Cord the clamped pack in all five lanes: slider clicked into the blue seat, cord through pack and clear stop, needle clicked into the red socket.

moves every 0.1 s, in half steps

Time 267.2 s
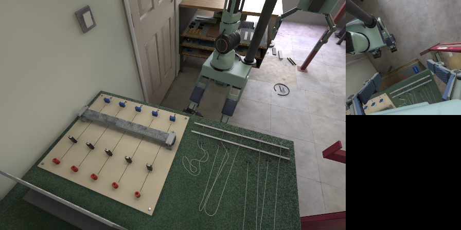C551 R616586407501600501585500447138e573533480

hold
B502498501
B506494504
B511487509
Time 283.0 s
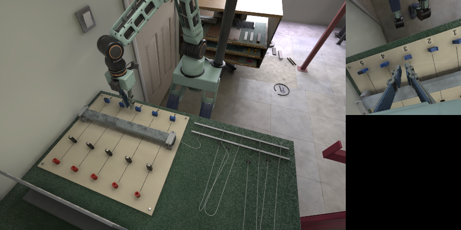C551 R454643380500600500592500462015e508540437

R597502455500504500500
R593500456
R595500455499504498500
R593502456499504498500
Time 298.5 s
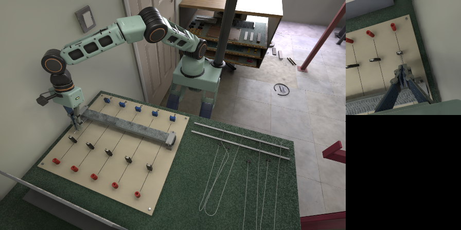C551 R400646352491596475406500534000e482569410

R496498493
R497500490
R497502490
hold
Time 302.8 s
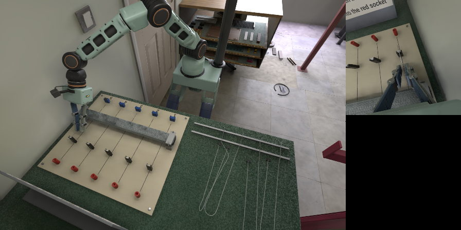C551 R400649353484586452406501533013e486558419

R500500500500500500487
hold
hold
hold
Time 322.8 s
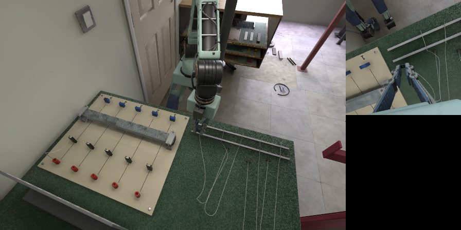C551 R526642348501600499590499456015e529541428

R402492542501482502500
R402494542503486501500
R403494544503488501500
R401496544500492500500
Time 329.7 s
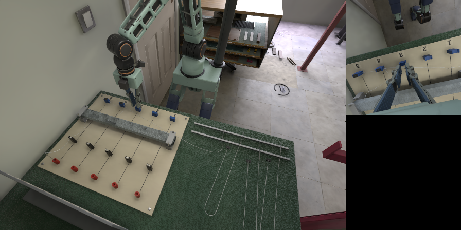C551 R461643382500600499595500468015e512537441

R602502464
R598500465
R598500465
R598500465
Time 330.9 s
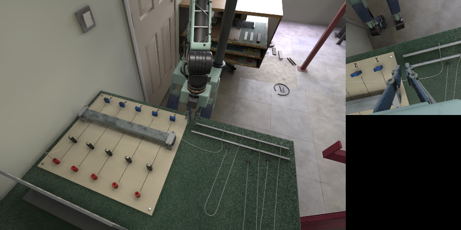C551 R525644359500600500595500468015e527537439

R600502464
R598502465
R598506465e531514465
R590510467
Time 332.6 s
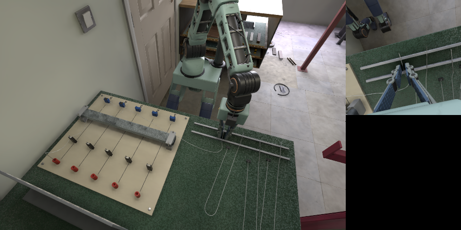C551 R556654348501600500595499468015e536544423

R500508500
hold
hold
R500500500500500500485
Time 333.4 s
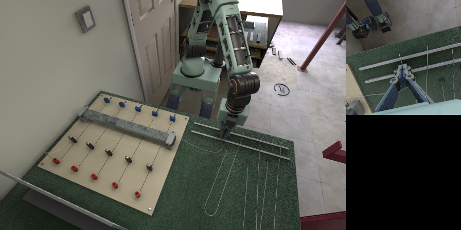C551 R556655348501600500595499468000e536544423

hold
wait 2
R496484501
R490468501500504500500
R476460503500516500500
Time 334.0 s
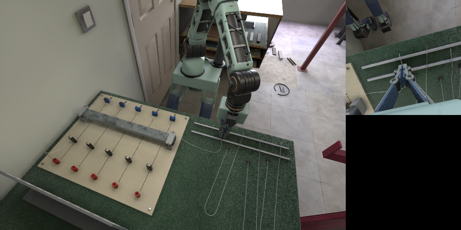C551 R555651348501600500594499467000e536543425

R457462503500532500500
R434468504500552500500
R414476506500570500500
R404482507502580499500
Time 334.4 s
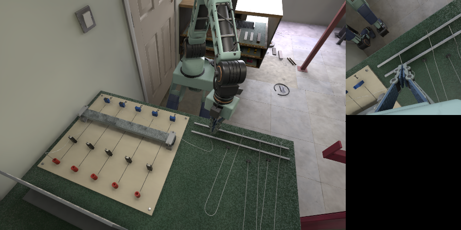C551 R541644349501600500576499435000e533540429

R399482505500584500500
R396484504500586500500
R396486508501586502500
R396490510501586502500
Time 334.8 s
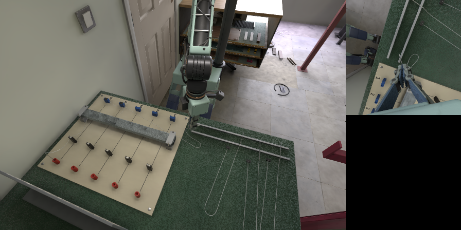C551 R519641351501600500522499402000e529539431

R396492510501586502500
R394496511500586500500
R395498512500586500500
R395498514501584502500
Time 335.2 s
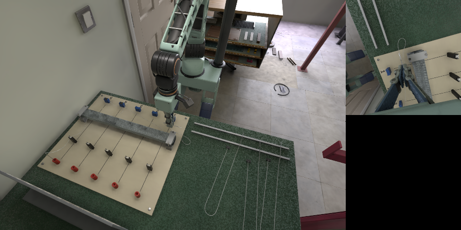C551 R496640353502600499458500409000e525540430

R396500516501584502500
R397502520501582502500
R398500524501578502500
R400502528501576502500
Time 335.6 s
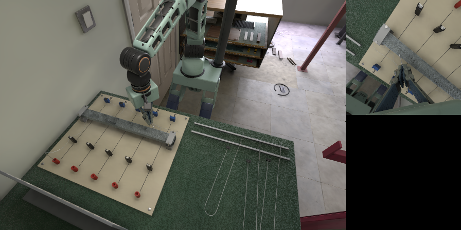C551 R474640357501600500413501450000e520542425

R399502532500574500500
R402502535498570501500
R401502540501568502500
R408502548501560502500
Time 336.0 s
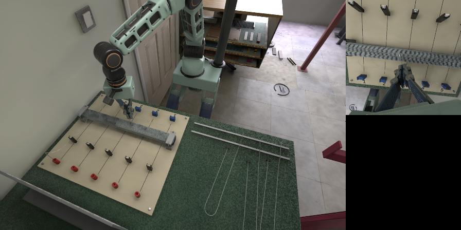C551 R452640365501600499400501502000e514546421

R420506559501548502500
R434508569501536502500
R448510569501524502500
R462516546500514500500
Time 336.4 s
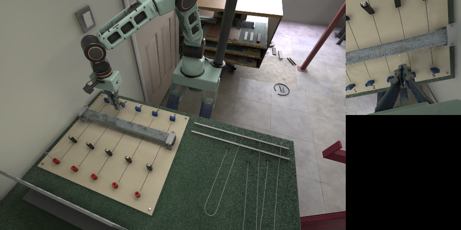C551 R439641376501600499404501529000e509546422

R474522523500506500500
R483520505
R493512498501500502500
hold
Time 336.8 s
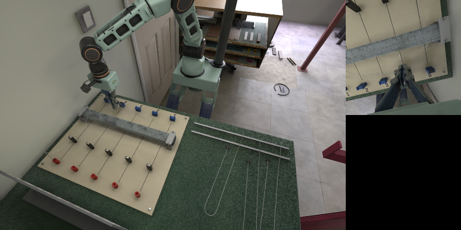C551 R433645381501600499406501533000e506548421

R499502498
hold
hold
hold
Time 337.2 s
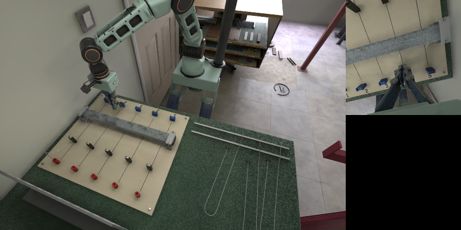C551 R433646381500600499406501533000e506548420

R499500496
R498498492
R496500489
R495500485
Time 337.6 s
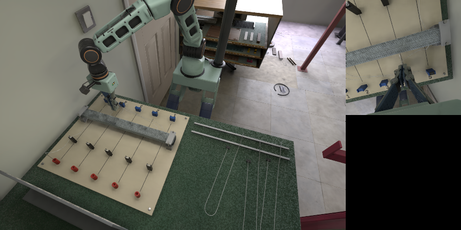C551 R433646379500600499406501533000e506549419

R491500478
R489500472
R490500470
R491500471
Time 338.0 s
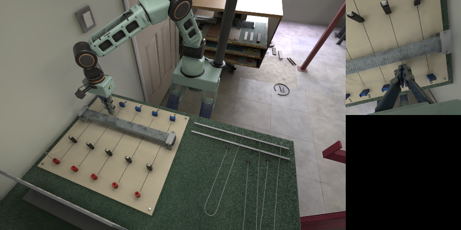C551 R431645373500600499406501533000e503552416

R493500479
R496500489
R499500496
hold
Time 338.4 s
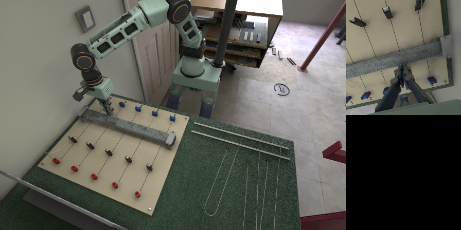C551 R430646371500600499406501533000e502554414

hold
hold
R500500500500500500510
R500500500500500500503
R502500506
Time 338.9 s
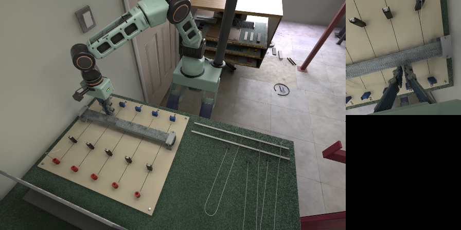C551 R430646371500600499406501533008e502554414

R505500515496500501500
R507502523492500502500
R508502527492500502500
R507502523494500502500
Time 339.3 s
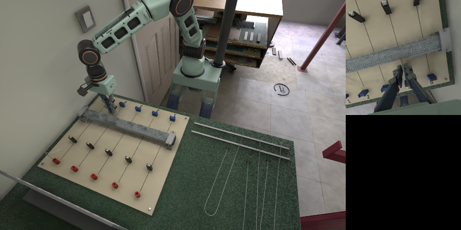C551 R431646376499600494406501533008e505550419

R505502515496500501500
R502500508
R501500502
hold
R500500500500500500492
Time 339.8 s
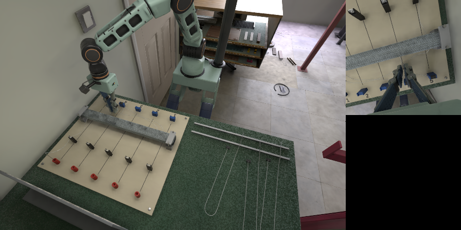C551 R432646377498600493406501533008e506548421

R500500500
hold
hold
hold
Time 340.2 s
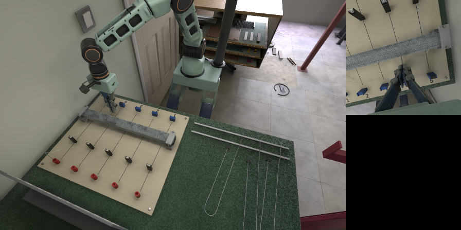C551 R432646377498600493406501533000e506548421

hold
R499500498
R498498494506500498500
R496496489511500496500
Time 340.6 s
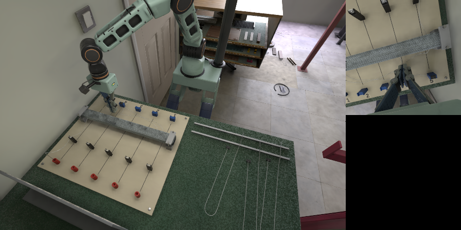C551 R432646377499600494406501533000e505549420

R493496477510500497500
R491498471
R492500475
R493500485500500500500
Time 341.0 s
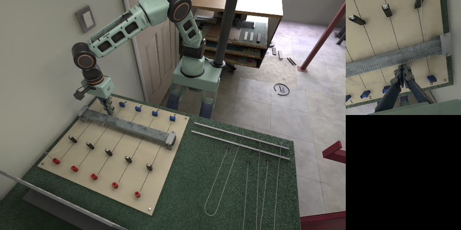C551 R430645372500600499406501533000e503553415

R496500493
R499500498
hold
hold
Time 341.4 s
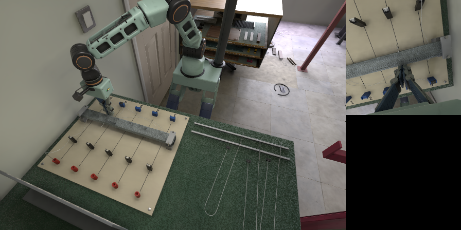C551 R430645371500600499406501533000e502554414

hold
R500500500500500500510
R500500500500500500505
hold
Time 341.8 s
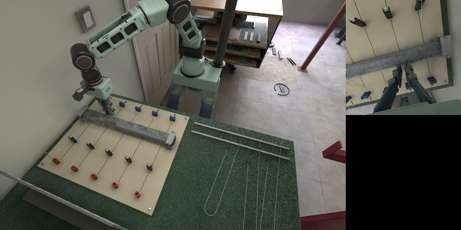C551 R430645371500600499406501533011e502554414

hold
R500492500
R501476504
R499464498
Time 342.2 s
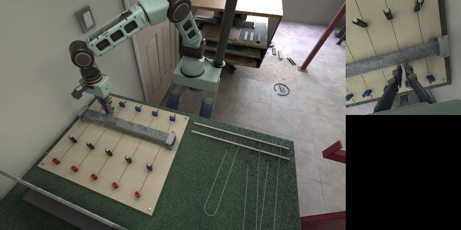C551 R430642371500600499406501533011e503553415

R495462485498500501500
R487474460496500501500
R479488435496500501500
R477504428496500501500
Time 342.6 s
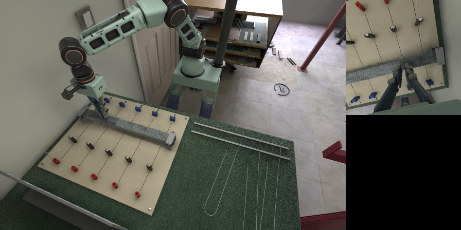C551 R427637361499600497406500533011e500556412

R481516439494502502500
R488526462
R496536487
R498538501
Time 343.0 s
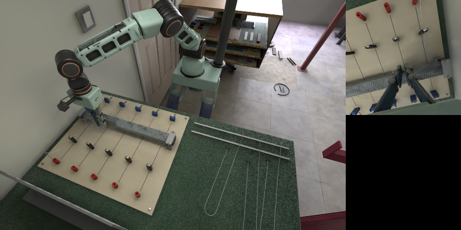C551 R424644354499600495406501534011e496562407

R501524504
R501512502
hold
hold
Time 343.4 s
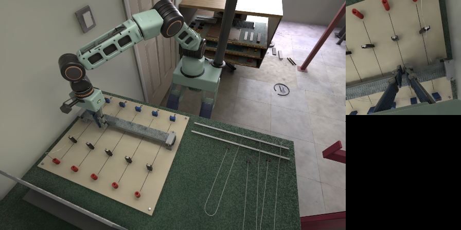C551 R424646355499600495406501534011e497562407

R501500502500500500489
hold
hold
hold
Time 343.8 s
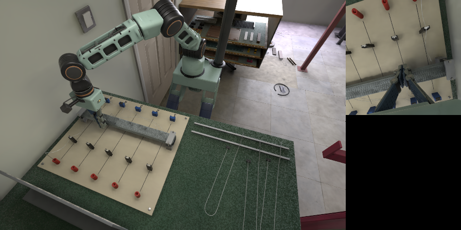C551 R425646355499600495406501534000e497562407

hold
hold
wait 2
R497500490
R493500479
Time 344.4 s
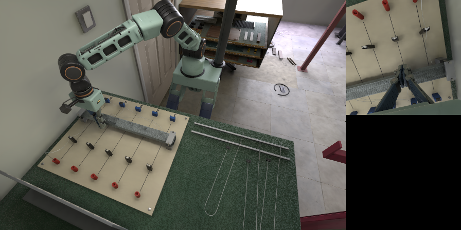C551 R424646354499600495406501534000e496563407

R490500470
R489502464
R490500470
R493500477
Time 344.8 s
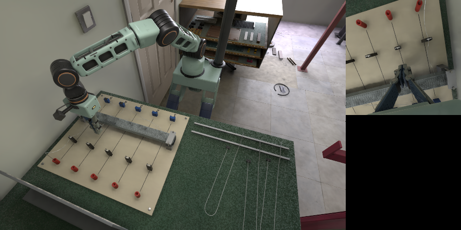C551 R422646347499600495406501534000e492569403

R496500489
R499500496500500500510
R500500500500500500503
R501500502
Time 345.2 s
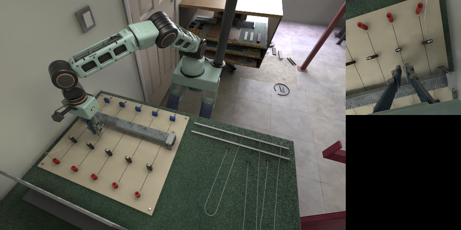C551 R422646346499600495406501534016e491570403

R504500513494500502500
R508500525490500503500
R511500536489500504500
R511502536489500504500
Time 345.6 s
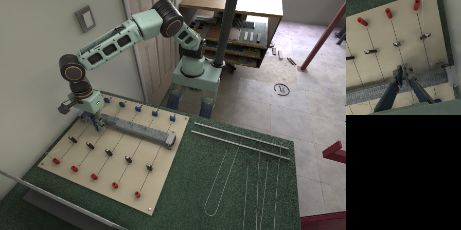C551 R423646352497599488406501534008e496562407

R509500529490500503500
R505500515
hold
R502502499
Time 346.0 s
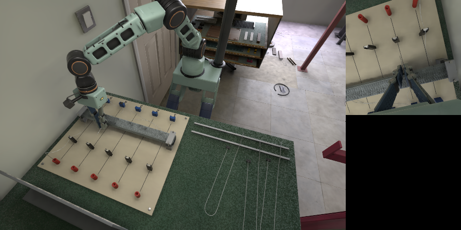C551 R424646355496599484406501534008e499557411

R500500500500500500492
hold
R500500500
hold
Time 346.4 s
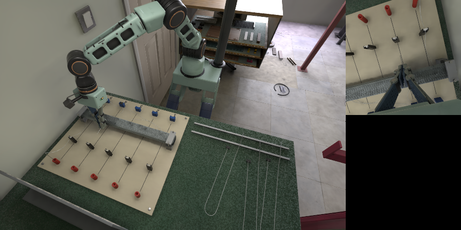C551 R424646355495599484406501534000e499557411

hold
hold
R498498494492500502500
R496496487487500506500
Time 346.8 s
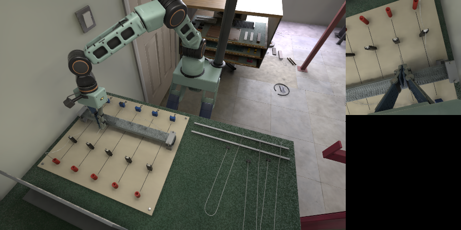C551 R424646354494598481406501534000e499556412

R492496475487500506500
R489498464489500504500
R486500462
R487498466
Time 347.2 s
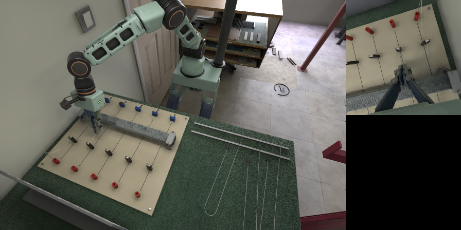C551 R422646347492597475406501534000e498557412

R493500477
R496500489
R499500496
hold
hold
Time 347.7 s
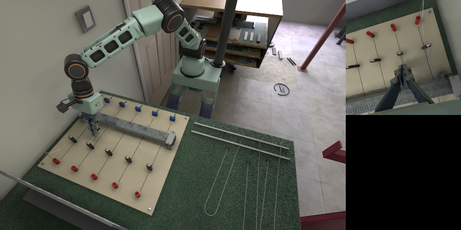C551 R421646344492596475406501534000e497559410

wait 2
R499500496
R496500495
R496500493
R498500492
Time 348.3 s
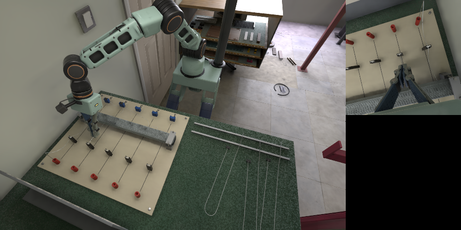C551 R420646343492597475406501534000e496560409

R498500494
R499500496
hold
hold
hold
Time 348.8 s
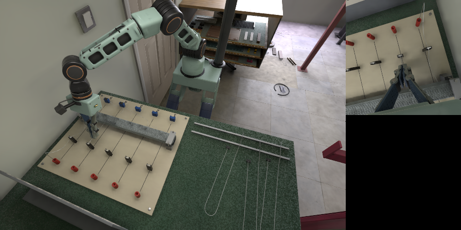C551 R420646343492596475406501534000e496561409

R498500492
R495500485
R493500479
R493500479
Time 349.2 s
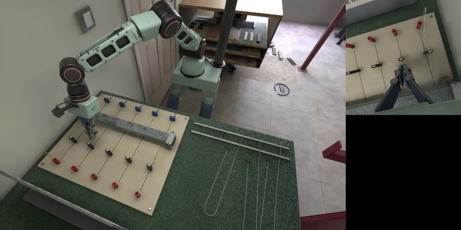C551 R419646340492597475406501534000e495563407

R493500485
R495500491
hold
hold
hold
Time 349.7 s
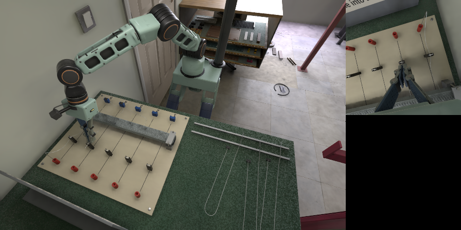C551 R418646337492596475406501534000e493565406

hold
R500500500500500500510
R500500500500500500507
hold
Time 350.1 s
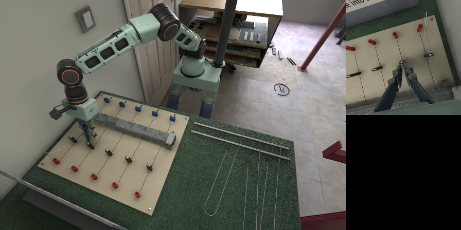C551 R418646337492596475406501534013e493565406

hold
R501502504496500501500
R503504510490500503500
R506506519483500505500
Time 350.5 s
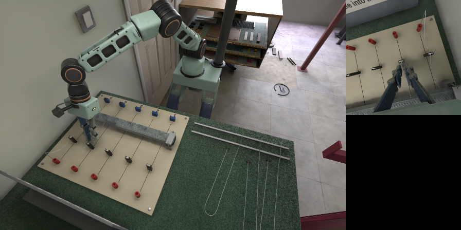C551 R419646339490595470406501534013e495563408

R511512528475500508500
R512514532474500510500
R510512530478500509500
R507508521487500504500
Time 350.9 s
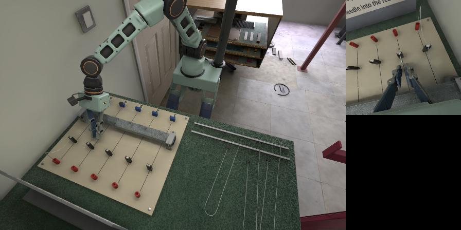C551 R421649344485588455406501534013e499552419

R502504512492500502500
R501502504
hold
hold
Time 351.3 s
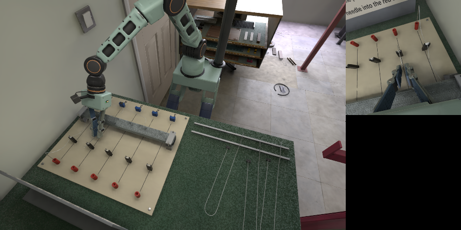C551 R421649346484586452406501534013e499550421

R500500500500500500487
hold
hold
hold
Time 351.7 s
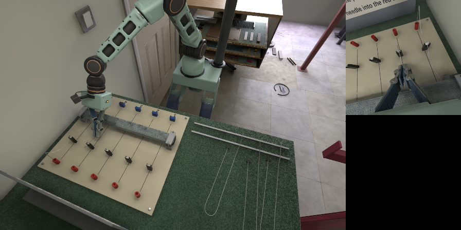C551 R421649346484586452406501534001e499550421

hold
hold
R500500500502500499500
R498496494508500498500
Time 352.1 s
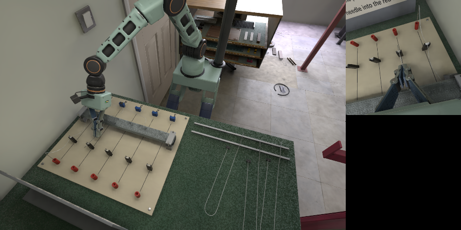C551 R421649346484587453406501534000e499550421

R496490487515500495500
R493488477521500493500
R490488476523500493500
R492490473521500493500
